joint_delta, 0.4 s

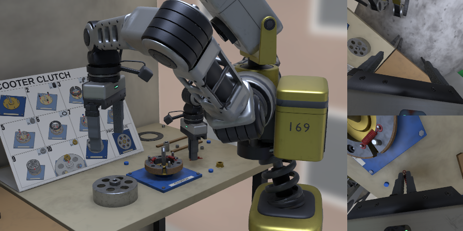R joints 92 90 -117 132 -107 72 6, 275 -343 36, 0 0 -100, 62 -79 0, 8. L joints -13 129 34 123 -50 82 -133, 319 248 297, 0 0 -100, 0 100 0, 110. Torso joints 434. Base. Camera -77 1138 618, 26 -92 -28, -96 -27 -1

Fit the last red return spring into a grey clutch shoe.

R569431606539631628600492 B500500500
